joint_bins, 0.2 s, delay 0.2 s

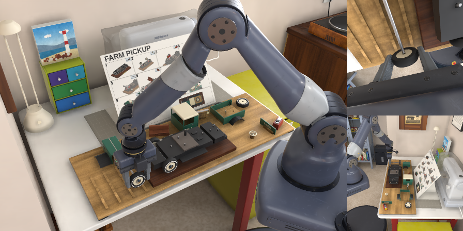R joints -19 53 85 0 42 56, 512 160 66, 1 0 -100, -59 -81 -1, 53. Torso joints 534. Camera 149 732 822, 31 -73 -61, -92 -39 0

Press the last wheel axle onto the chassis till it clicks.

136 108 145 128 131 119 95 128
